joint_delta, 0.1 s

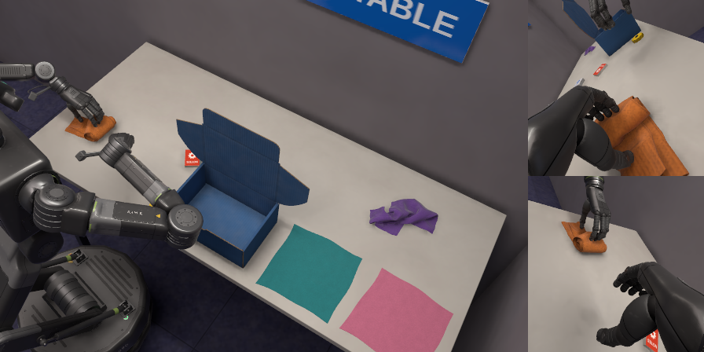R joints 70 46 -78 141 48 -64 42, 320 -32 938, 8 11 -99, 58 80 14, 70, tips 15 4 125, 21 89 126, 4 89 125, -13 90 122, -28 91 109. L joints 24 75 -41 109 120 -47 -70, 370 258 843, 8 -26 -96, -27 92 -27, 64, tips 14 -7 124, 21 -86 125, 4 -86 125, -13 -86 122, -28 -90 109. Torso joints 282. Base. Camera -155 -1068 2297, 45 39 -81, 69 -72 4

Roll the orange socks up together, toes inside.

R500500500500500500500501t500500500i500501500m500500500r500500500l500501500 L507510496503482493523506t500504500i500498500m500498500r500499500l500498499 B500500500
